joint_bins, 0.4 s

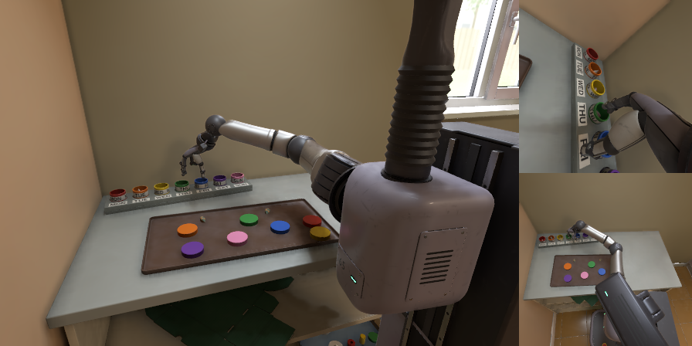R joints 114 99 79 75 -103 -65 10, 392 -631 104, -1 0 -100, 83 -55 0, 67, tips 13 0 105, 20 79 107, 5 80 105, -8 34 55. Torso joints 726. Base. Camera 341 352 461, -18 -92 -35, -98 19 0

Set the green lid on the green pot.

122 169 146 180 154 116 83 202 128 133 128 127 129 128 128 126 128 128 128 128 128 128 128 128
